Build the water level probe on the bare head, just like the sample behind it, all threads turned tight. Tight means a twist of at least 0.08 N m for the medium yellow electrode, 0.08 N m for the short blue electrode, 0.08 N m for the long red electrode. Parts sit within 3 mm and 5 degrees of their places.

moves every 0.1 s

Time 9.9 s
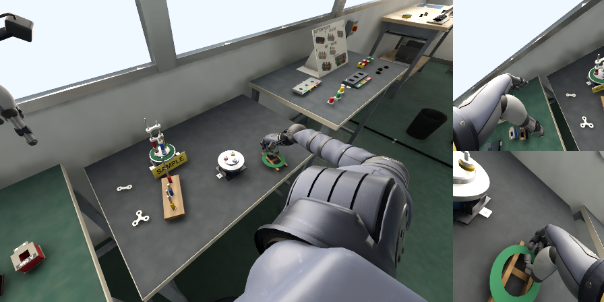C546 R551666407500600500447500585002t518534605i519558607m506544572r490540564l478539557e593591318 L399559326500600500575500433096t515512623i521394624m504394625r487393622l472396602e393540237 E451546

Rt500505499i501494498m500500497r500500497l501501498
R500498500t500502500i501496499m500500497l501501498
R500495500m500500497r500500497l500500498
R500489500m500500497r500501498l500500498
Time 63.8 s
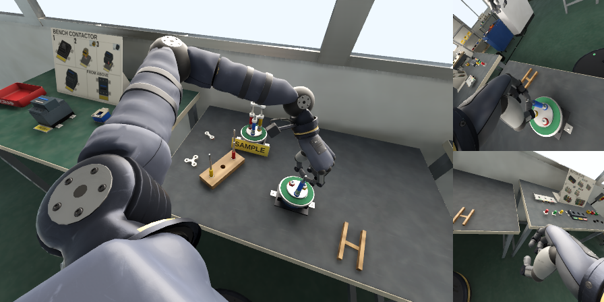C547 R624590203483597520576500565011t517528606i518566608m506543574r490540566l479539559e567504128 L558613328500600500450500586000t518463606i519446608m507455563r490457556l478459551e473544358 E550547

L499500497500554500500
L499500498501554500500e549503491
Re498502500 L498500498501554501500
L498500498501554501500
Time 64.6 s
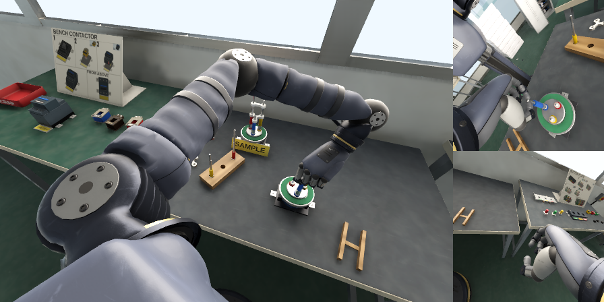C547 R624590203484597519576500565011t517528606i518566608m506543574r490540566l479539559e567503128 L557614327500600499590500543000t518463606i519446608m507455563r490457556l478459551e508546348 E550547

L499500501501529500500
hold
L500500501502501499500
hold
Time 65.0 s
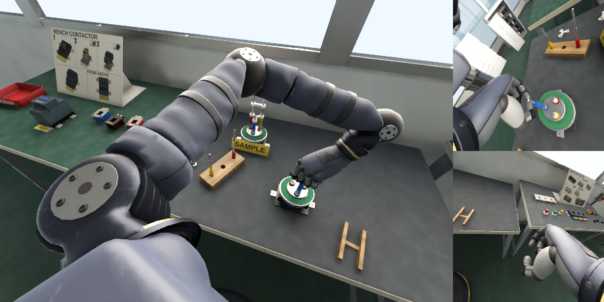C547 R624590203483597520576500565011t517528606i518566608m506543574r490540566l479539559e567503128 L556613327500600499598500518000t519463606i519446608m507455563r490457556l478459551e510544346 E550547

hold
hold
L500500501500499500500t501485491l500499500
L500500501500493500500t500492496i501508496
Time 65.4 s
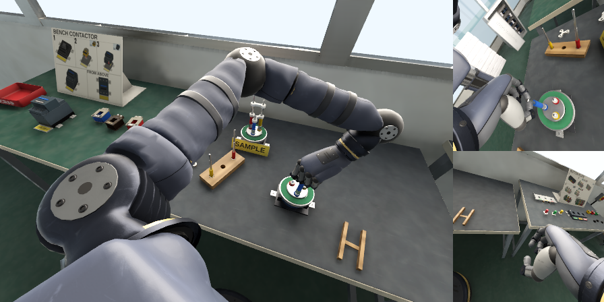C547 R624590203483597520576500565011t517528606i518566608m506543574r490540566l479539559e567503128 L556613327500600500598501520000t518463606i519446608m507455563r490457556l478458551e510544347 E550547

L501500500500483500500t501500500i500500501l500501500
L501500500500467499500t501502500i500498500l500501500e488502507
L501501500500454499500t501503500i500497499
L501500501500449500500t500504501i500496499e473503513
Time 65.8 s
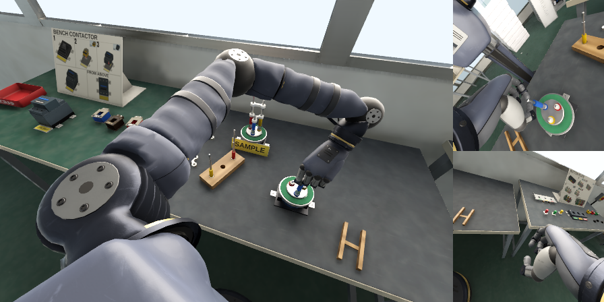C547 R624590203483597520576500565011t517528606i518566608m506543574r490540566l479539559e567503128 L557614327500600500573500569002t519466606i519443608m507455563r490457556l478459551e505546350 E550547

L501500501500448500500t499507500i499492500m500501503r500502502l501500501
L501500501500447499500t499505500m500501506r500501503l501501503e459501515
L500500501499447499500t499501500i499496500r500502507l501502506
L500500502499447499500t500498500m499500506e454497511
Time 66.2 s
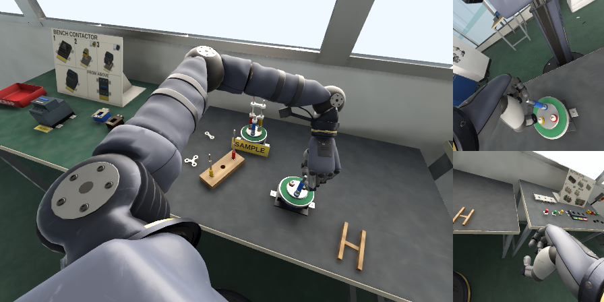C547 R624591203483597520576500565011t517528606i518566608m506543574r490540566l479539559e567504128 L558614327500600501501499600009t518471607i518436608m507456569r490459561l478461555e489547356 E550547

L500500502500447500500m499500506
L499499501500447500500r500500502l500500502e455489504
L499500501500448499500m500500502r500500502
L499499500500456498500m500500501r500500502l501500502e471482498
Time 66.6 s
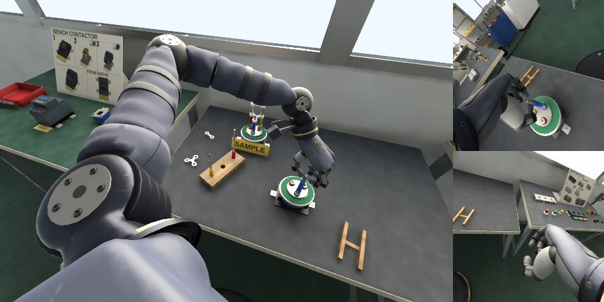C547 R624590203483597520576500565011t517528606i518566608m506543574r490540566l479539559e567504128 L558614328499600501429499571008t518469607i518436608m506456573r490460564l478461558e470542358 E550547

L499499500500464499500r500500502
L500500500500468499500
L500500500500471499500r500500501l500500501
L499500500500474500500e501479495
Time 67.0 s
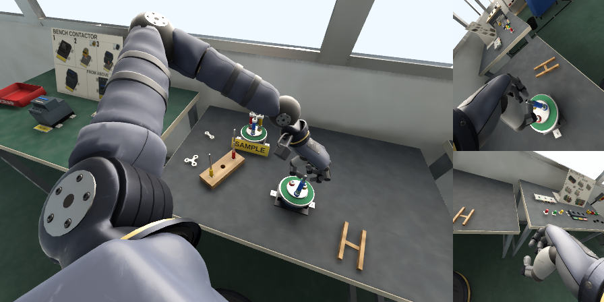C547 R624590203483597520576500565011t517528606i518566608m506543574r490540566l479539559e567503128 L557614329500600500405500531008t518469607i518436608m506457574r490460566l479461559e465532356 E550547

L499500500500475500500e498495499
L499500500500475500500e494512503
L499500500500472500500e494525505
L499500501500465500500e498533506
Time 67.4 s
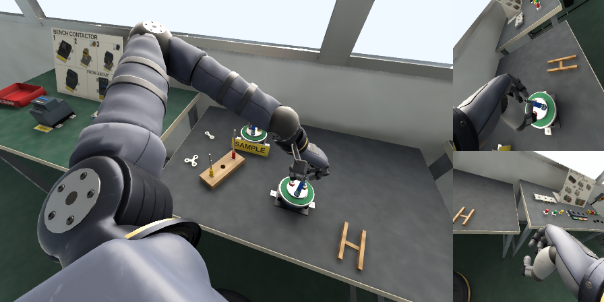C547 R624590203483597520576500565011t517528606i518566608m506543574r490540566l479539559e567503128 L557614328499600500401499490008t518469607i518436608m506457574r490460566l479461560e464536356 E550547

L499500501500459500500e509531505
L499499501500453499500
L500499500500449500500
L500500499500447500500e552502497
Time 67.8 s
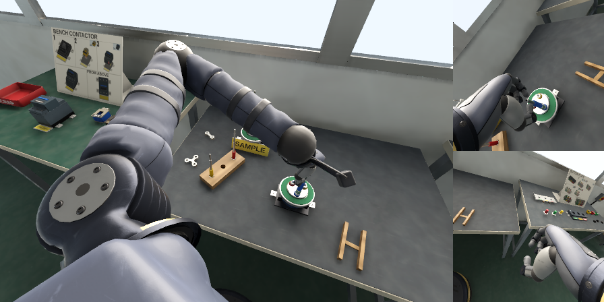C547 R624590203484597520576500565011t517528606i518566608m506543574r490540566l479539559e567504128 L556613329500600499433499426008t518469607i518436608m506457574r490460566l479461560e473545358 E550547

L499501499501447501500e559498491
L499501499501447501500e556499488
L499501498500447501500e551498485
L499500497500447502500e548484481
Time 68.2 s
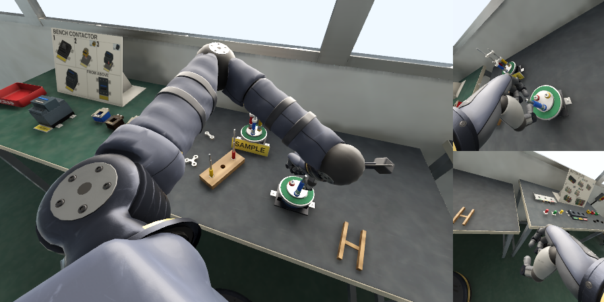C547 R624590203483597519576500565011t517528606i518566608m506543574r490540566l479539559e567503128 L556614328501600500507499400008t518469607i518436608m506457574r490460566l479461560e496544353 E550547

L499500497500449502500e542471478
L500499498500464501500e528475482
L500499499500480501500
L499499500499488501500e507496495
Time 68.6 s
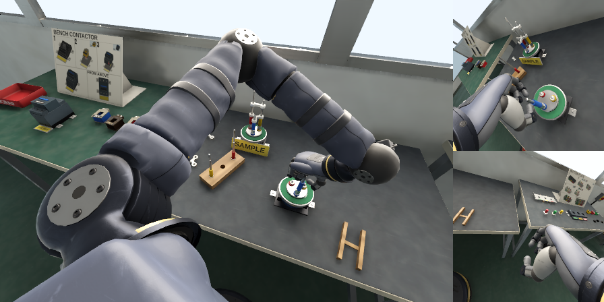C547 R624591203483597520576500565011t517528606i518566608m506543574r490540566l479539559e567503128 L556614328500600500552500415008t518469607i518436608m506457574r490460566l479461560e508536347 E550547

L499500501499490500500
L500500500500490500500e503507500
L501500499500490501500
L501500500500490500500
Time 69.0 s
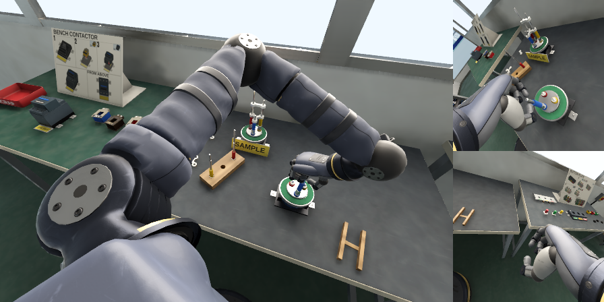C547 R624591203483597520576500565011t517528606i518566608m506543574r490540566l479539559e567503128 L556614328500600500565500424008t518469607i518436608m506457574r490460566l479461560e509538346 E550547

L500500500500490500500
L500501497499491501500e507492494
L500502495499492501500e518456476
L500499500500492500500e518442468
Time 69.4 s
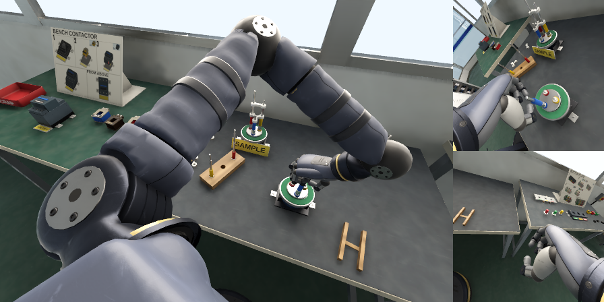C547 R624590203484597519576500565011t517528606i518566608m506543574r490540566l479539559e567504128 L556614326499600500574500433008t518469607i518436608m506457574r490460566l479461560e514530341 E550547

L500496503501495499500
hold
hold
hold
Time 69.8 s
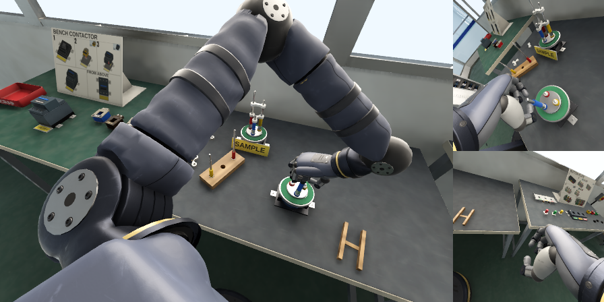C547 R624590203483597519576500565011t517528606i518566608m506543574r490540566l479539559e567503128 L556614327500600500576500435008t518469607i518436608m506457574r490460566l479461560e516522336 E550547

hold
Lt500496500i501505500
Li501506500
Lt500496500
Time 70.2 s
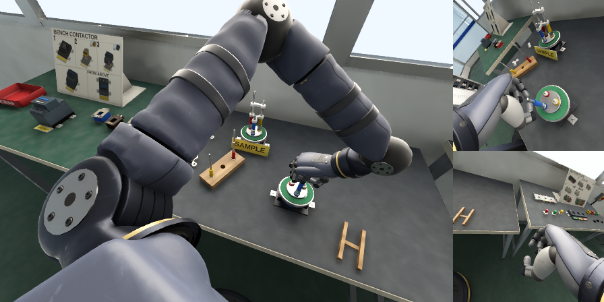C547 R624590203483597520576500565011t517528606i518566608m506543574r490540566l479539559e567504128 L556614327500600500576500435002t518466607i518441608m506457574r490460566l479461560e515522337 E550547

Li501506500
Li501506500
L500500500t499499500i500506500
Lt500501500i500502499
Lt500496496i501507495m500500499r500500499l500500499
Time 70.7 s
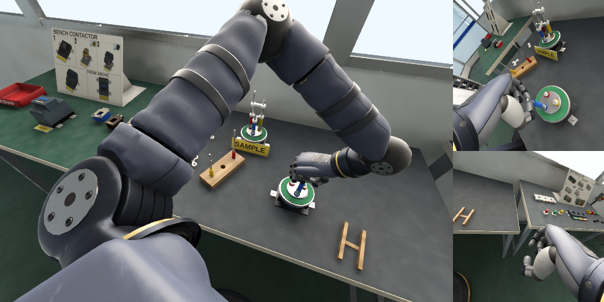C547 R624590203483597520576500565011t517528606i518566608m506543574r490540566l479539559e567504128 L556614328500600500576500435000t517465607i519445609m506457574r490460566l479461560e515522337 E550547

Lt502489493i503512491m500500497r500500497l501500497
Lt502484490i503516488
L501499499500503500500t502486492i504515490m500500497r500500497l501499497
L501499500500523500500t502485491i504517489m500500497r500500497l501500497
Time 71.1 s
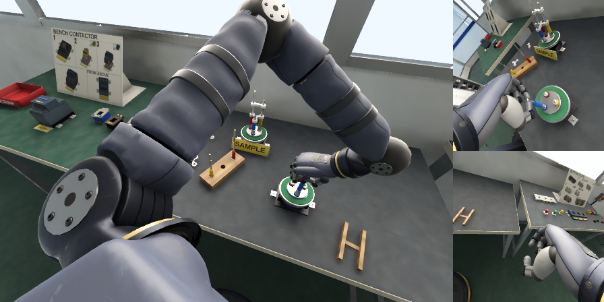C547 R624590203483597520576500565011t517528606i518566608m506543574r490540566l479539559e567503128 L556614327500600500575500434000t518463605i519445608m506456571r490460563l479461557e515522337 E550547

L500500501500544500500t502485492m500500497e484495509
L500500501500553500500m500500497r500500497l500500498e474505520
L501500501500554500500m500500497r500500497l500500498e464514528
L502500502500554499500
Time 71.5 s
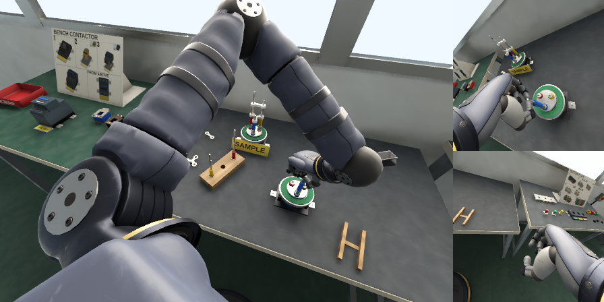C547 R624590203483597520576500565011t517528606i518566608m506543574r490540566l479539559e567504128 L556614328499600500512500401000t519463606i519446609m506456567r490460559l479461554e505524344 E550547

L502500501499555499500m500500497r500499498l500499498e453508522
L503500500500555500500e443519526
L503500500500554500500
L503500500500554499500t501485491i504517488m500499498r499499499l500499499
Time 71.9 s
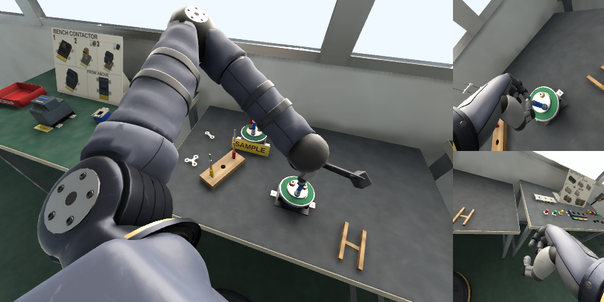C547 R625590203483597520576500565011t517528606i518566608m506543574r490540566l479539559e567504128 L556614329499600500434500425000t518463606i519446609m506456564r491459557l479460552e482530354 E550547

L502500499500553500500
L502500499500546500500
L502500498499539500500r500499499l500499499e484489497
L501501497499535500500
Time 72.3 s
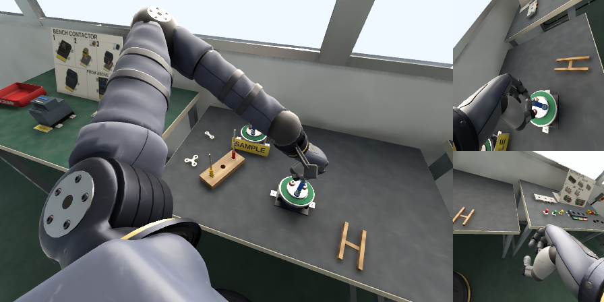C547 R624590203483597520576500565011t517528606i518566608m506543574r490540566l479539559e567504128 L557614329499600500401499486000t518463606i519446609m506455563r490458557l478459551e467529355 E550547

L501500498500530500500
L501500498500524500500e508487495
L501500498500521500500e500506502
L501500498500520500500e492524508
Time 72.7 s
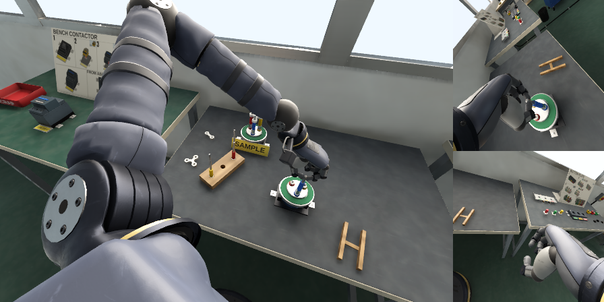C547 R624590203483597520576500565011t517528606i518566608m506543574r490540566l479539559e567503128 L557614329500600500403500525000t518464606i519446609m506455563r490458556l478458550e468525354 E550547

L501500498500520500500
L500500499500524501500
L500500498500531501500t501487492i503514489r500499500
L500500498500535500500t501489494i503513491
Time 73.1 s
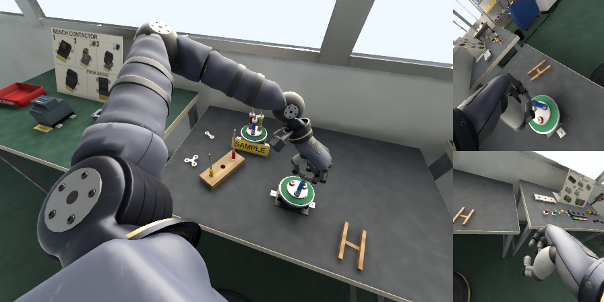C547 R624590203483597520576500565011t517528606i518566608m506543574r490540566l479539559e567503128 L558614328500600500419500559000t518464606i519446609m506455563r490458556l478458550e467538357 E550547

L500500498500540500500t501486492i503515489
L500500498500547500500t502485491i504516488e534514500
L499500498500552500500t501486492i503515489
L499500498501554500500t502485491i504516488
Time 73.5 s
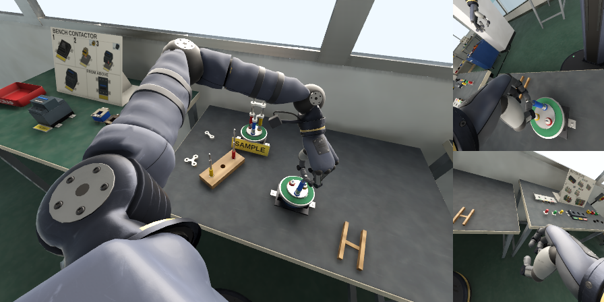C547 R624590203483597519576500565011t517528606i518566608m506543574r490540566l479539559e567503128 L558613328500600500466500594000t518464606i519446609m506455563r490457556l478458550e480545357 E550547

L499500498501555500500t501485491e549503490
L498500498501555500500
L498500499501554500500e542499486
L498500499501554501500
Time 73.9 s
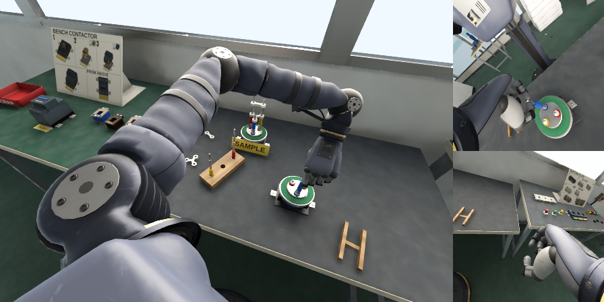C547 R624590203484597519576500565011t517528606i518566608m506543574r490540566l479539559e567503128 L557614327501600499556500583000t518464606i519446609m506455563r490457556l478458550e499547352 E550547

L498500500501554500500e533496485
L498500500501554500500
L499500500502542500500e517493490
L500500500502520500500
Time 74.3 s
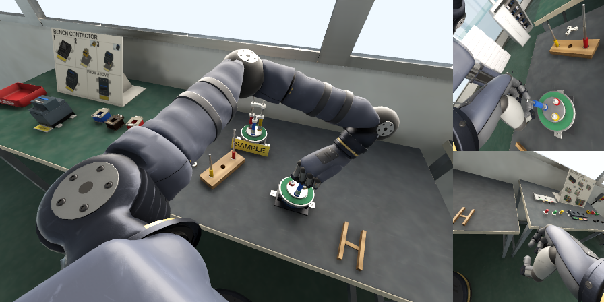C547 R624590203483597520576500565011t517528606i518566608m506543574r490540566l479539559e567503128 L556614327499600499597501522000t518464606i519446608m506455563r490457556l478458550e510545347 E550547

hold
hold
hold
L501500500501492499500t500492496i502509494
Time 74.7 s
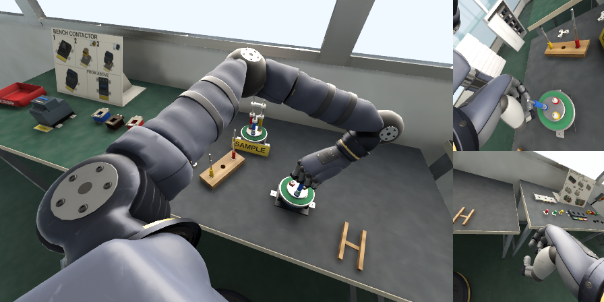C547 R624590203483597519576500565011t517528606i518566608m506543574r490540566l479539559e567503128 L556614327499600499598501518000t518464606i519446608m506455563r490457556l478458550e511545346 E550547

L501500500501482499500t500501500i500501500
L501500500501467499500t500502500i500499500e488502507
L502500501501453499500t500503500i499497500
L502500502500448500500t500504501i499496499e473503513
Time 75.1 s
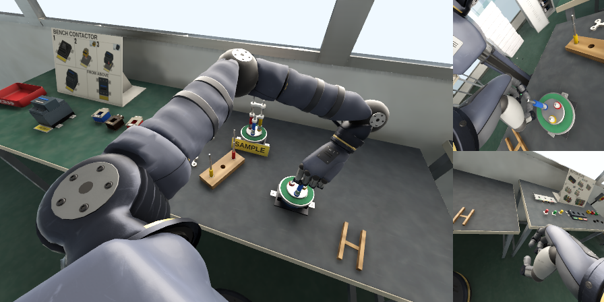C547 R624590203483597520576500565011t517528606i518566608m506543574r490540566l479539559e567504128 L557614327500600500585500553000t518466606i519445609m506455563r490457556l478458550e505546349 E550547

L500500502500447500500t500506500i499491499m500501503r500501502l500501501
L500500502500447500500t500503500m500501506r500500504l501502505e459500515
L500499502500447499500t500500499i500495500m500500507r500501504l500501504
L500500502501446499500t500499500i500499500m500500506r500502506l501502504e453495511
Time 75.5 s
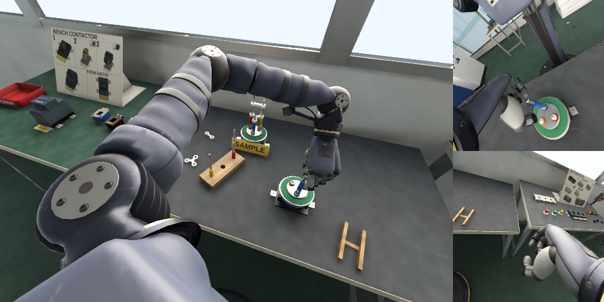C547 R624590203483597520576500565011t517528606i518566608m506543574r490540566l479539559e567504128 L558614327499600500511500599009t518470606i518436608m506456568r490458560l478460554e489546355 E550547

L500500502500446499500m500500506r500502505l500501504
L500499502500447499500r500501504l501501504e455489504
L499500502500448499500
L499500501500456499500r500500502l500500502
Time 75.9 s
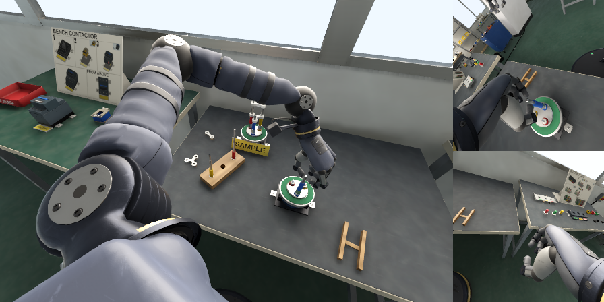C547 R624590203483597520576500565011t517528606i518566608m506543574r490540566l479539559e567504128 L558614328499600500435499576009t518470606i518436608m506457574r490459565l479461558e470542358 E550547

L499500500500464499500l500500501e482480497
L499500501501468499500
L499499501500471500500
L499499499500474500500e501479495
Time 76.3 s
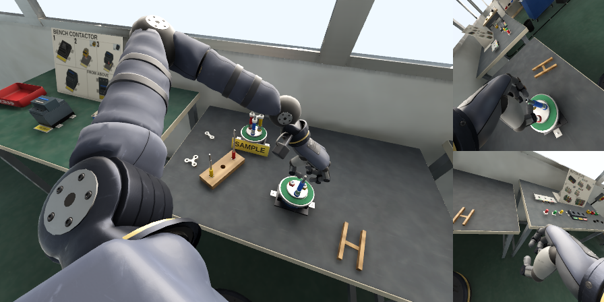C547 R624590203483597520576500565011t517528606i518566608m506543574r490540566l479539559e567504128 L557614329500600500406500535009t518470606i518436608m506456574r490460566l479461559e466532356 E550547

L499500499500476500500e499493498
L499500500500476500500e495510502
L499500501500473500500e493524505
L499500501500465500500e496534507
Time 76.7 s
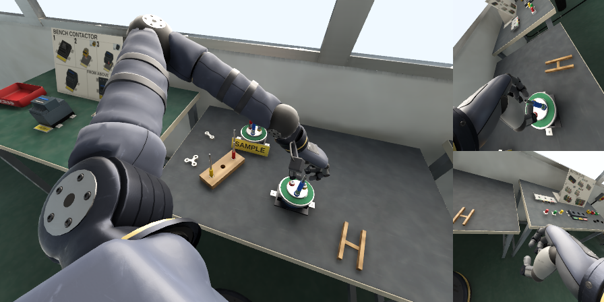C547 R624590203483597520576500565011t517528606i518566608m506543574r490540566l479539559e567504128 L557614328499600500400499497009t518470606i518436608m506456574r490460566l479461559e464535356 E550547

L499500501500458500500e508534506
L500499501501453499500
L500500500501449500500
L500500499500447500500e551503497
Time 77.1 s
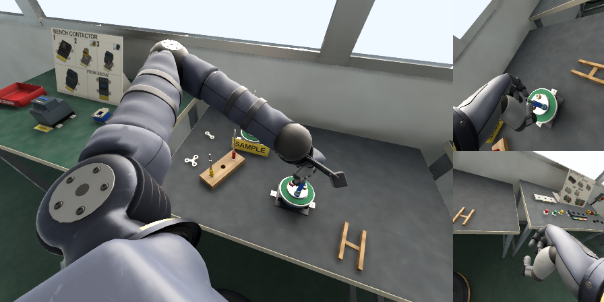C547 R624590203484597520576500565011t517528606i518566608m506543574r490540566l479539559e567503128 L556614329500600500425500433009t518470606i518436608m506456574r490460566l479461559e473545358 E550547

L499501498500447500500e556497492
L499500499500447501500
L499500498500446502500e551501486
L499501497500447502500e550485480
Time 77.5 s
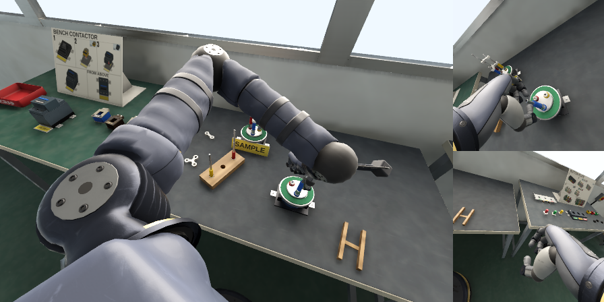C547 R624590203484597519576500565011t517528606i518566608m506543574r490540566l479539559e567503128 L556614328501600499497499400009t518470606i518436608m506456574r490460566l479461559e496545353 E550547

L499500497500448502500e544471477
L499499498500457502500e531472480
L500499499500469501500e519482486
L500499500500476501500e513490490
